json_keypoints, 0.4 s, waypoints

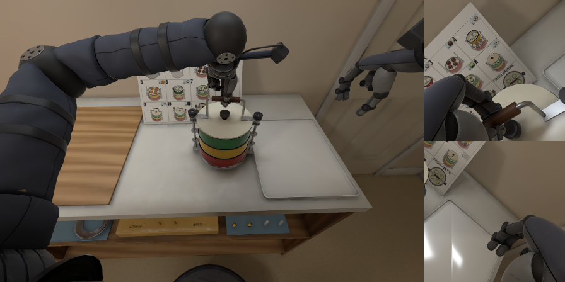R 528 -230 1141, -1 0 -100, 94 35 -1, 44, tips 15 17 124, 24 77 125, 6 77 125, -10 40 66, -21 39 60. L 550 65 1085, -1 1 -100, -99 -15 1, 0, tips 15 -40 122, 24 -54 125, 7 -51 124, -10 -43 56, -22 -42 51. Base. Head 12 48. Camera 132 17 1383, 65 14 -74, 21 -98 0
{"right": {"points": [529.2, -230.2, 1261.5, 498.1, -241.1, 1141.7, 558.3, -218.9, 1141.2], "thumb": [14.9, 17.4, 124.3], "index": [23.9, 76.5, 125.1], "middle": [6.3, 76.5, 125.4], "ring": [-9.7, 40.2, 65.8], "little": [-21.3, 38.8, 59.5]}, "left": {"points": [551.1, 64.6, 1204.7, 540.0, 63.7, 1084.8, 559.8, 66.8, 1084.6], "thumb": [14.9, -40.4, 122.3], "index": [23.5, -53.7, 125.0], "middle": [6.6, -51.0, 124.4], "ring": [-9.8, -43.1, 55.7], "little": [-21.8, -41.8, 50.8]}, "base": [0.0, 0.0, 0.000], "head": [0.210, 0.836]}

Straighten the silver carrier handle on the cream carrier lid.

{"right": {"points": [525.3, -230.7, 1263.1, 494.7, -241.4, 1143.2, 554.6, -219.4, 1143.0], "thumb": [15.1, 17.2, 124.3], "index": [23.2, 76.6, 125.0], "middle": [6.2, 76.6, 125.3], "ring": [-9.7, 39.9, 66.0], "little": [-21.1, 38.8, 59.6]}, "left": {"points": [554.9, 76.3, 1218.9, 544.8, 75.2, 1098.9, 564.5, 78.2, 1098.9], "thumb": [21.3, -75.1, 101.8], "index": [18.4, -32.3, 114.2], "middle": [4.4, -34.2, 112.7], "ring": [-10.0, -42.5, 55.9], "little": [-21.3, -41.4, 51.0]}}
